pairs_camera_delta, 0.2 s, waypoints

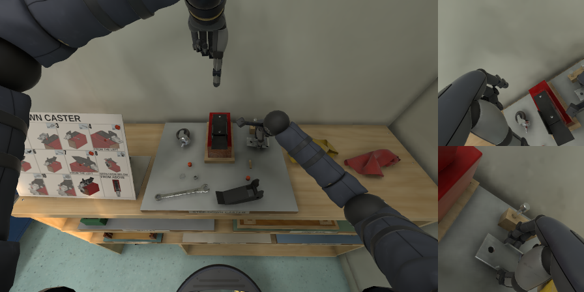R 164 -23 736, 0 64 77, 12 -76 64, 40, tips 15 19 124, 24 73 126, 6 74 126, -10 40 60, -21 40 55. L -6 -186 427, 0 64 77, 0 77 -64, 72, tips 15 12 123, 15 -105 124, 6 -43 74, -10 -40 66, -21 -39 59. Base. Head 0 50. Camera 607, 0 -64 -77

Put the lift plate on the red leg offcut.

R: position x=-11 y=-24 z=-41 rotation rx=+0.0 ry=-6.4 rz=-7.7 grip=-15 thumb thumb_x=+2 thumb_y=+20 thumb_z=-4 index index_x=-1 index_y=-10 index_z=-2 middle middle_x=+0 middle_y=-9 middle_z=-2 ring ring_x=+0 ring_y=+1 ring_z=-3 little little_x=+0 little_y=+0 little_z=-2 | L: position x=+0 y=+1 z=-1 grip=-1 thumb thumb_x=+0 thumb_y=+0 thumb_z=+0 index index_x=+1 index_y=+0 index_z=+0 middle middle_x=+0 middle_y=+0 middle_z=+0 ring ring_x=+0 ring_y=+0 ring_z=+0 little little_x=+0 little_y=+0 little_z=+0 | base forward=+0 left=+0 turn_left=+0.0 | head pan=-0.1 tilt=+0.0
